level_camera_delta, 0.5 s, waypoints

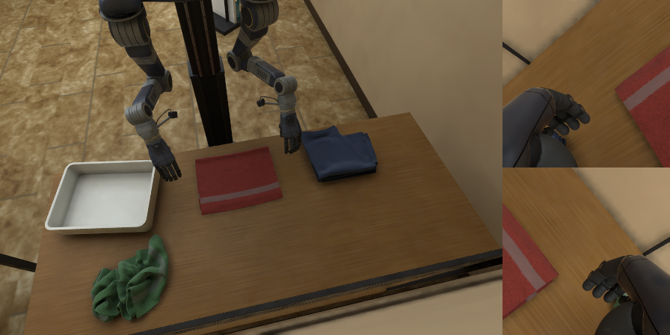R -315 886 521, 0 100 0, 53 0 -85, 71, tips 15 4 124, 21 90 125, 4 89 125, -12 90 121, -27 90 109. L 127 917 654, 0 100 0, -21 0 98, 71, tips 15 -4 124, 21 -89 126, 3 -90 125, -12 -90 122, -27 -92 108. Base. Camera 1079, -1 86 50, 100 1 0

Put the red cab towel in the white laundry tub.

R500500501500500500501t500500500i500500500l500501499 L501500501500500500499t500500500l500500500 B489465566
